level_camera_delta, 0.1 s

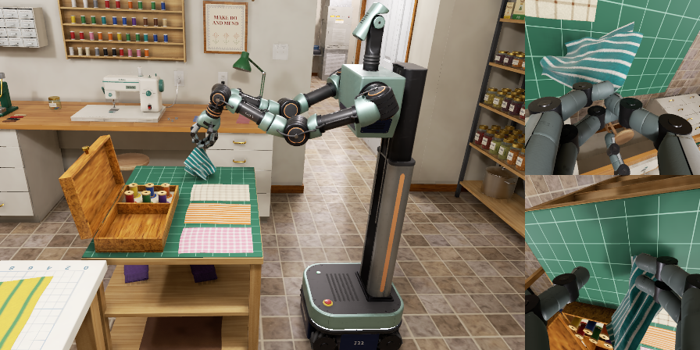R -247 592 1710, -34 91 -22, 94 33 -8, 45, tips 0 -31 145, 12 30 147, -12 30 146. L -239 555 1587, -40 89 20, -91 -37 -19, 0, tips 0 1 141, 12 -7 144, -12 5 143. Base. Camera 1582, 1 40 92, 100 -3 0

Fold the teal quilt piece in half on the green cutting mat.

R500500500500500500499t500500500i500500500m500500500 L500482499501500502500t500491494i500508496m500507496 B500500500
